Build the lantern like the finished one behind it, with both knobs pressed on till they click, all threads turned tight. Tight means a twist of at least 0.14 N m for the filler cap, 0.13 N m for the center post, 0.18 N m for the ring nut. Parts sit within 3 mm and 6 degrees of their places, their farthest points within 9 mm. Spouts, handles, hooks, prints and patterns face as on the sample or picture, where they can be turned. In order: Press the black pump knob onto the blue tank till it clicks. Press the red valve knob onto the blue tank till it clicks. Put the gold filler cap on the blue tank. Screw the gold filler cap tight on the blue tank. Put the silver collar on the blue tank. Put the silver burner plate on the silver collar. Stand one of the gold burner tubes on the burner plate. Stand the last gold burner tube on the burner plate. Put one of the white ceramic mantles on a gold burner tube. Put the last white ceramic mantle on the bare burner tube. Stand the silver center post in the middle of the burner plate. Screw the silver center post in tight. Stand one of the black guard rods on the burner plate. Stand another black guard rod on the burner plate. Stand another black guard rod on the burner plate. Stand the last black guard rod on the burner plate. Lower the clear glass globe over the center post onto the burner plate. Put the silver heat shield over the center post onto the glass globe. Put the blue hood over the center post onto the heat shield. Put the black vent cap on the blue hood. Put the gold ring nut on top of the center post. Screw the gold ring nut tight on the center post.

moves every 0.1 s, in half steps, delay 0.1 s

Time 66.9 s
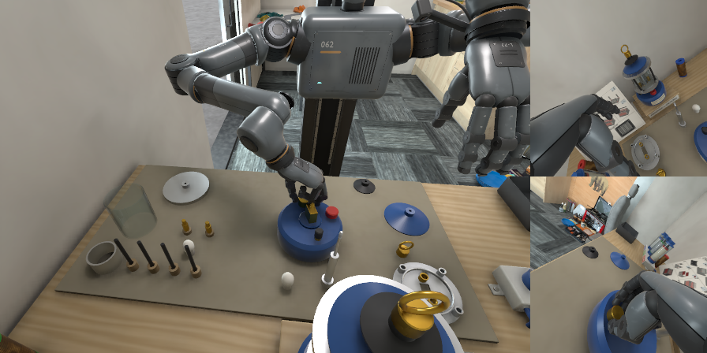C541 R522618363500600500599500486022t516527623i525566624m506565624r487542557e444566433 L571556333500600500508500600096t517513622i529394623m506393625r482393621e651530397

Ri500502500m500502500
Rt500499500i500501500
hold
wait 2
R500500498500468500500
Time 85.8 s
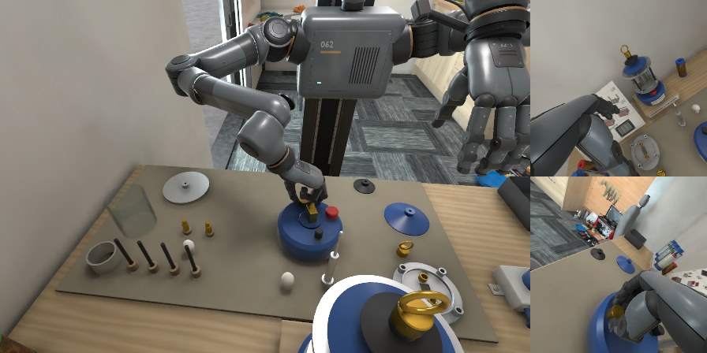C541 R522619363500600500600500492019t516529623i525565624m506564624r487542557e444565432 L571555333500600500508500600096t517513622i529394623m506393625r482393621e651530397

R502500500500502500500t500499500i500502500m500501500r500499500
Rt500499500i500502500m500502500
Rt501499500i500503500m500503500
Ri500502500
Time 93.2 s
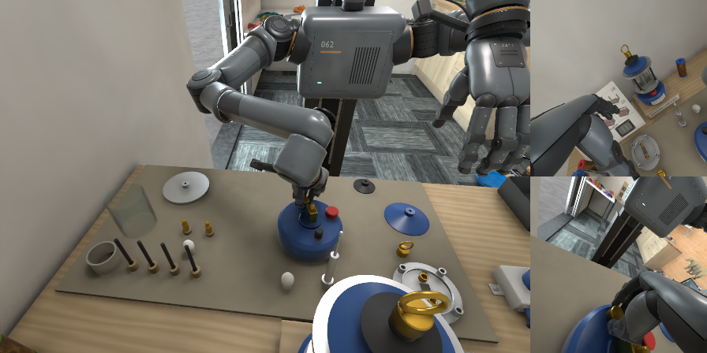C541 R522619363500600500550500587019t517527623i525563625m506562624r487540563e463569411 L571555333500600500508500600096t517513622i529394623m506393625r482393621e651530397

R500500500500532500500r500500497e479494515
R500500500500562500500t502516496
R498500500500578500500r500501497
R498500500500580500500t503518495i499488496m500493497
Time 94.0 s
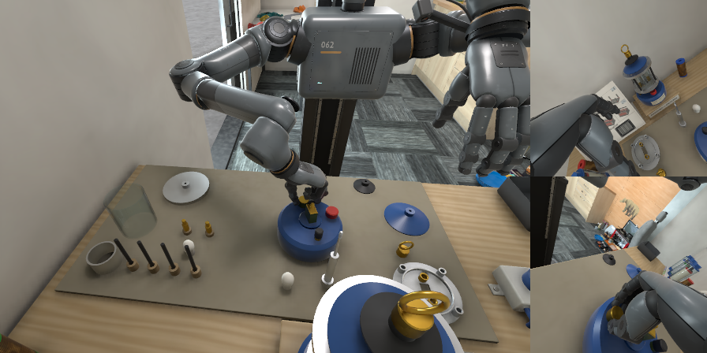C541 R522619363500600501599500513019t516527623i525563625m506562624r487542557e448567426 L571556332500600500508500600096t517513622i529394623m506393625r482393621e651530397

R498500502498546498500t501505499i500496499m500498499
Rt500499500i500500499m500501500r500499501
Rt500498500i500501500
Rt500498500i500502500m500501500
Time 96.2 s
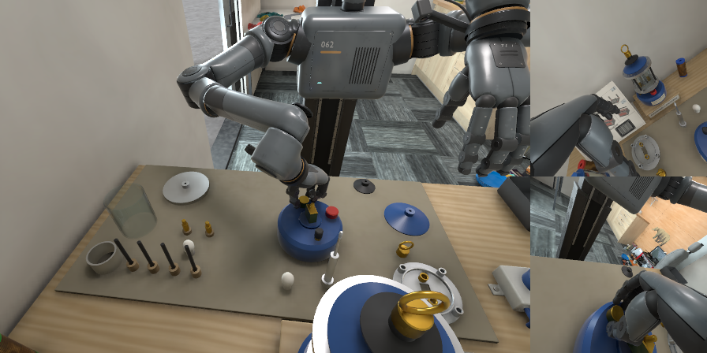C541 R522619363500600500577500564029t517524623i526569624m506570624r487540567e457568416 L571556332500600500508500600096t517513622i529394623m506393625r482393621e651530397

R500500500500454502500t500505499i500498500m500498499
Rt499500500i500499500m500500501
Rm500500501
R500500502t500498500i500498500m500498500
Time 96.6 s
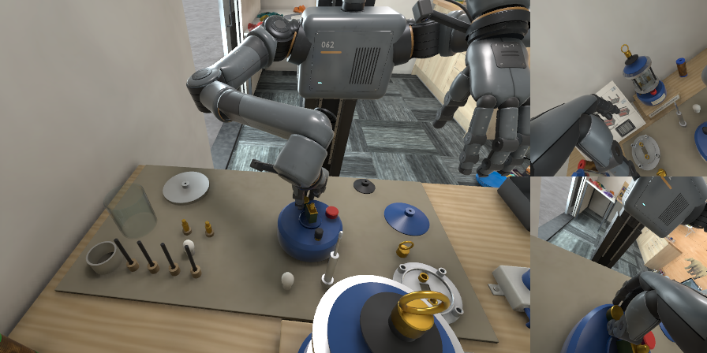C541 R522619363500600500550500587025t517526623i525568624m506567624r487540567e463568411 L571556332500600500508500600096t517513622i529394623m506393625r482393621e651530397

R502500502500500500500i500496500m500494499
hold
R500500500i500496500m500495500
Ri500501500m500496500
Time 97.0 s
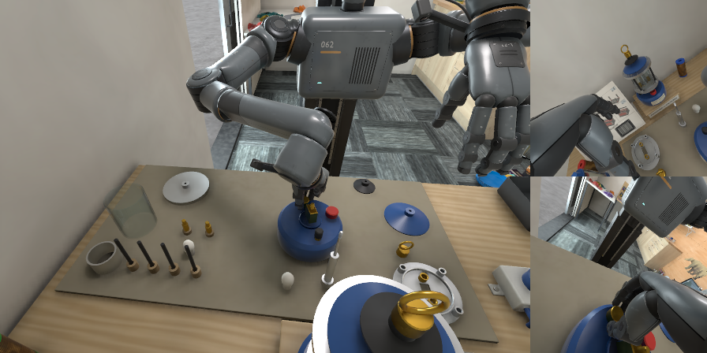C541 R522619363500600500550500587023t516524623i525565624m506563624r487540567e463568411 L571556333500600500508500600096t517513622i529394623m506393625r482393621e651530397

Rt501503500i500499500m500499500
Rt501511498i500496499m500496498r500501498
Rt501514497i499493498m500495497r500500497
Rt501511498i500495499
Rt501511497i500494498m500494497r500500497
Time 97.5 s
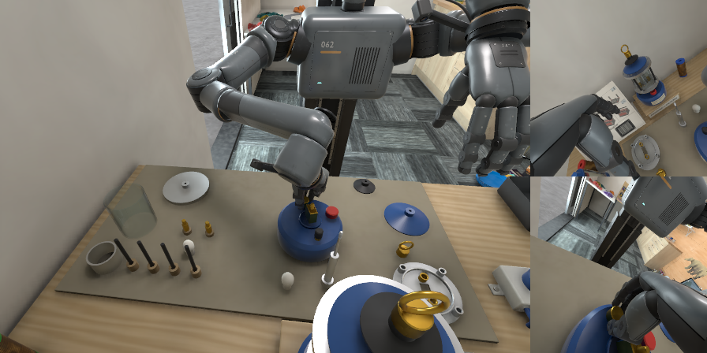C541 R522619363500600500550500587020t517527623i525564625m506562624r487541565e463568411 L571556332500600500508500600096t517513622i529394623m506393625r482393621e651530397

R500500500500506500500r500500497
R500500500500534500500r500500497
R500500500500562500500r500500497
R498500500500576498500e449496546
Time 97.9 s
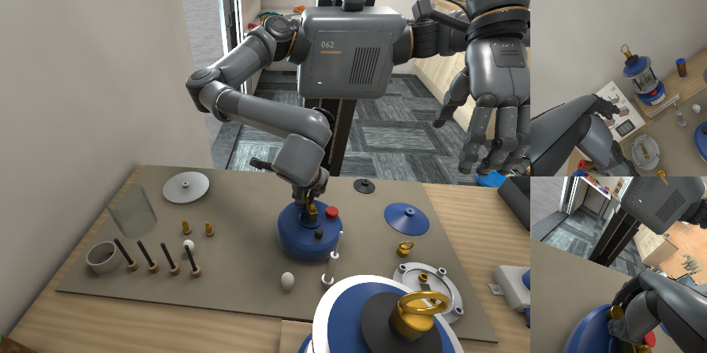C541 R522619363500600500558500581019t516527623i525564624m506561624r487540561e462568412 L571556332500600500508500600096t517513622i529394623m506393625r482393621e651530397

R498500500500580498500m500495498r500501497
R498500500500580498500t502513497i499493498m500494498
R498500500500580500500t503515497i499492498m500493498
R498500502500580500500t503517495i499491497m500492497r500501499
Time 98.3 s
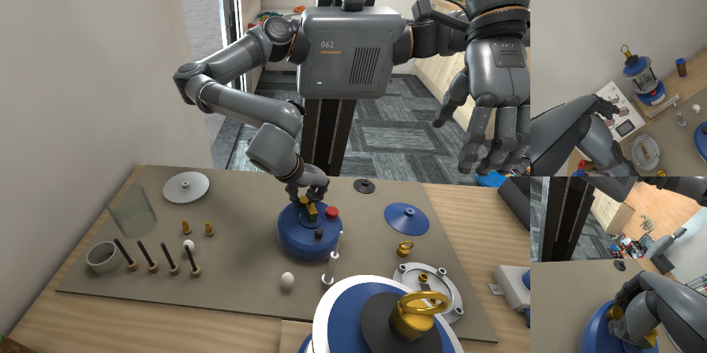C541 R522619363500600500594500535019t516527623i525564624m506562624r487541558e451568423 L571556333500600500508500600096t517513622i529394623m506393625r482393621e651530397

R498500502498574498500t502512497i499493498m500494498
R500500502498546498500t501504499i500498499m500498499e477482534
R500500502500516500500t500499500i500501500m500501500r500499501
Rt500498500i500501500m500501500
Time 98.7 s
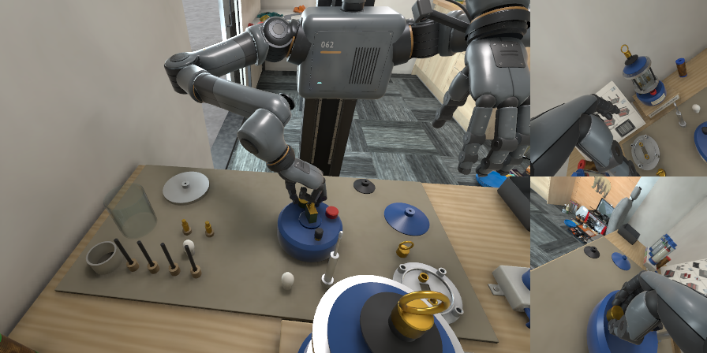C541 R522619363500600500599500487019t515527623i525564624m506562624r487542557e444564433 L571555333500600500508500600096t517513622i529394623m506393625r482393621e651530397

R500500502500500500500t500498500i500502500m500502500
Rt501498500i500502500m500502500
Rt501498500i500503500m500503500
Ri500502500m500502499
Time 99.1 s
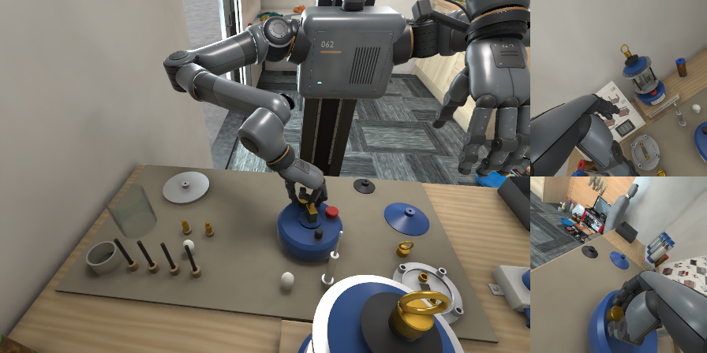C541 R522619363500600500599500485024t515525623i525566624m506565624r487541558e443564433 L571556332500600500508500600096t517513622i529394623m506393625r482393621e651530397

Rt500500499
Rt500501500i500501500m500503500r500500503
Rt501500501m500503501r500499506
Ri500501500m500503501
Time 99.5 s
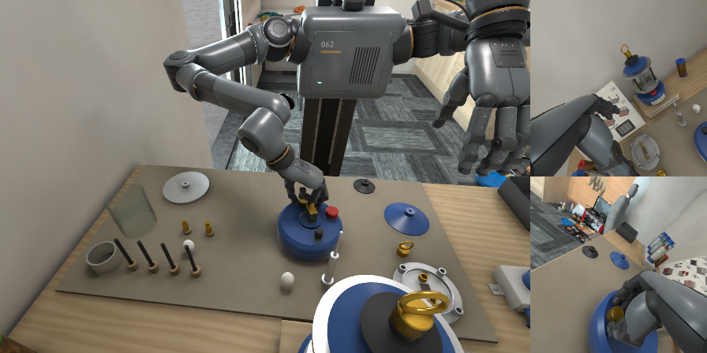C541 R522619363500600500599500485028t516524623i525569624m506568624r487541560e443564433 L571556332500600500508500600096t517513622i529394623m506393625r482393621e651530397

Ri500501500r500500505
R500500500
Rr500500502
R500500500500492500500
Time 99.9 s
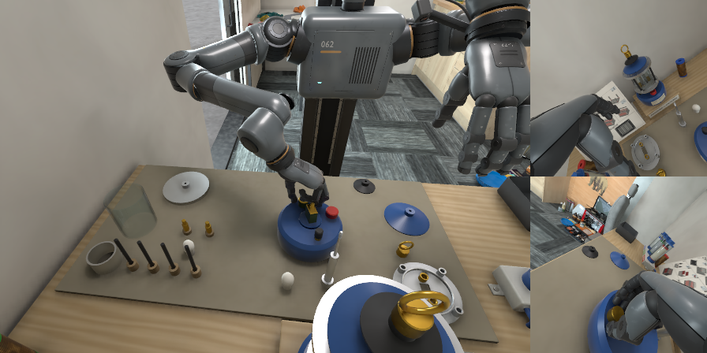C541 R522619363500600500599500485030t517524624i526570624m506570625r487540566e443564433 L571555333500600500508500600096t517513622i529394623m506393625r482393621e651530397

R500500500500458500500r500500501
R500500498500420500500
R502500498500402502500
R502498498500398502500t500502500i500498500m500498500
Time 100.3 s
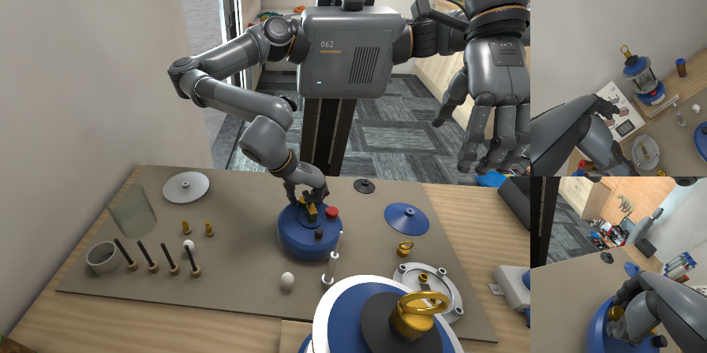C541 R522619363500600500597500525030t517524624i526570624m506570625r487540567e447566427 L571555333500600500508500600096t517513622i529394623m506393625r482393621e651530397

R502498500500398502500t500507499m500497499e564502430
R502498502500404502500t500502500i500499500m500499500
R500496502500440502500
R500498502500478500500t500499500
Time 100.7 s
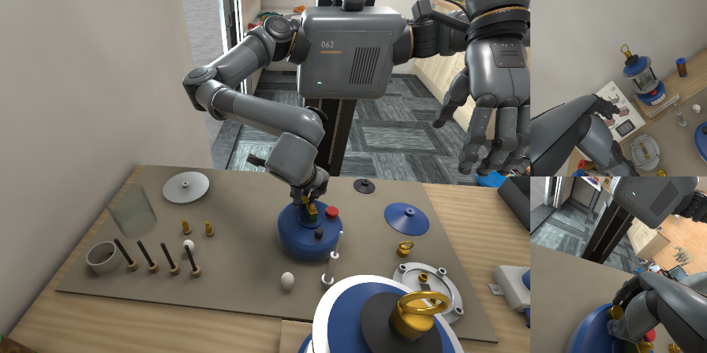C541 R522619363500600500557500582026t517526624i525568624m506568624r487540567e460568413 L571556332500600500508500600096t517513622i529394623m506393625r482393621e651530397

hold
Ri500498500m500497500
R500500500i500496500m500495500
Rt500501500m500495500
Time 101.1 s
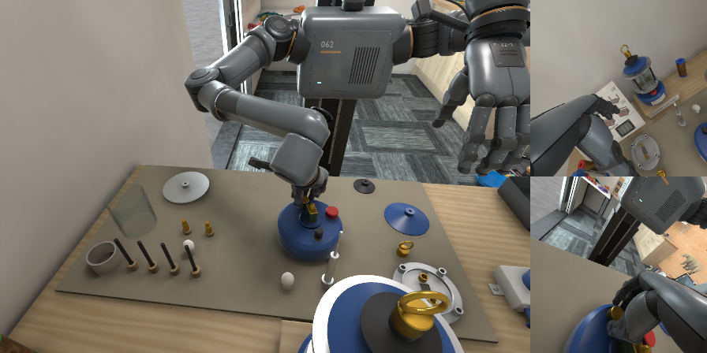C541 R522619363500600500554500584026t517525624i525567624m506567625r487540567e462568412 L571555333500600500508500600096t517513622i529394623m506393625r482393621e651530397

Ri500496500m500495500
Ri500501500m500495500
Ri500501500m500499500
Rt501515496i500494498m500494497r500500499
Rt503526491i499488496m500489494r500500497
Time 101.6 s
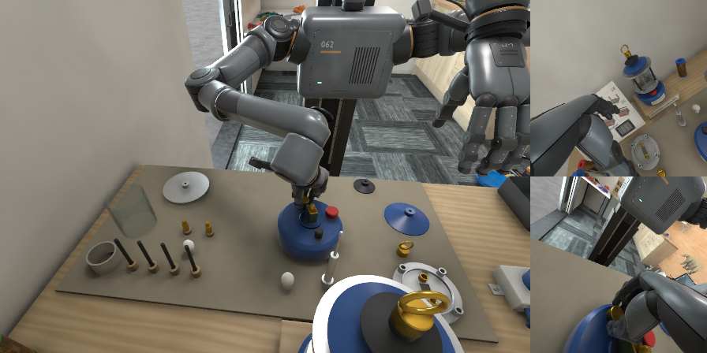C541 R522619363500600500554500584023t517525624i525566624m506563625r487540567e462568412 L571555333500600500508500600096t517513622i529394623m506393625r482393621e651530397

Rt502519495i499491498m500492496
Rt502519494i499491497m500491496r500500497
Rt503522493i499489497m500490496r500500497
Rt503525492i499488496m500489495r500500497
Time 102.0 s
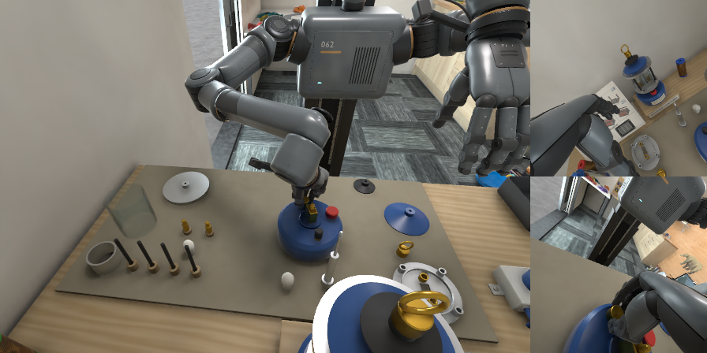C541 R522619363500600500554500584019t517528623i525564624m506562624r487540563e462568412 L571556332500600500508500600096t517513622i529394623m506393625r482393621e651530397

Rr500500497
R500502502r500500497
R500502502500506500500
R500502502500538500500r500501498
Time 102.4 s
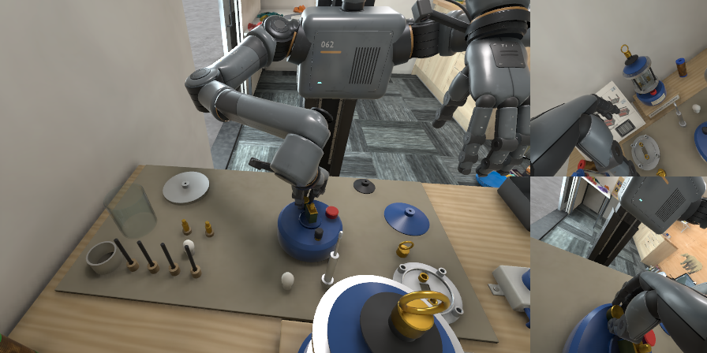C541 R522619363500600500555500584018t516528623i525564624m506561624r487540559e462568412 L571556332500600500508500600096t517513622i529394623m506393625r482393621e651530397

R500502500500572500500t504528489i499486495m500487494r500501498
R498502500500590500500t505531487i499485495m500486493e443494556
R498502502500594498500t505534485i499483494m500484492r500501499
R498502502500594498500
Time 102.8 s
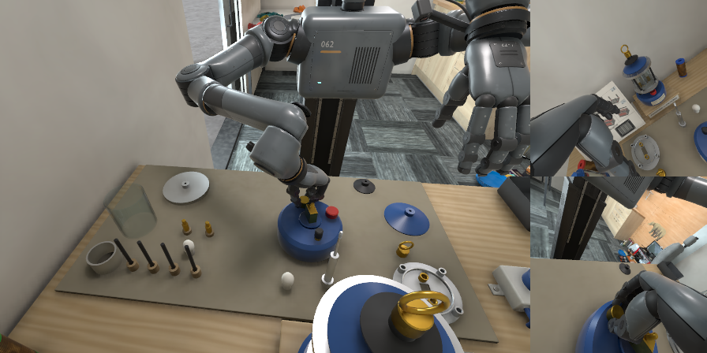C541 R522619363499600500590501544018t516529623i525564624m506562624r487541557e454568419 L571555333500600500508500600096t517513622i529394623m506393625r482393621e651530397

R500502502500588500500r500501499
R500502500500566500500e467478544
R500500500500540498500
R500500500500520498500t511533486
